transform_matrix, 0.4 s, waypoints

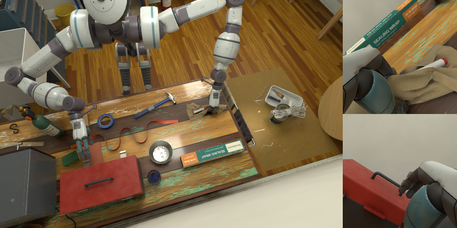R 732 -184 213, 56 10 -82, 81 15 57, 90, tips 21 2 153, 30 113 155, 5 113 155. L 439 565 24, 3 0 -100, -100 8 -3, 7, tips 21 -38 153, 29 -67 155, 6 -65 155. Base. Camera 1040 237 1192, -44 4 -90, 7 100 0
right matrix: -0.182 0.806 0.563 0.732 0.983 0.152 0.100 -0.184 -0.004 0.572 -0.821 0.213; gripper: 0.090; thumb: 0.021 0.002 0.153; index: 0.030 0.113 0.155; middle: 0.005 0.113 0.155
left matrix: -0.083 -0.996 0.030 0.439 -0.997 0.083 -0.004 0.565 0.002 -0.030 -1.000 0.024; gripper: 0.007; thumb: 0.021 -0.038 0.153; index: 0.029 -0.067 0.155; middle: 0.006 -0.065 0.155
base: 0.000 0.000 0.000

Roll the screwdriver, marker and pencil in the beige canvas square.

right matrix: -0.182 0.806 0.563 0.732 0.983 0.152 0.100 -0.185 -0.004 0.572 -0.820 0.213; thumb: 0.021 0.002 0.154
left matrix: -0.083 -0.996 0.031 0.439 -0.997 0.083 0.000 0.565 -0.002 -0.031 -1.000 0.025; gripper: 0.075; thumb: 0.021 -0.009 0.153; index: 0.030 -0.105 0.155; middle: 0.006 -0.105 0.155
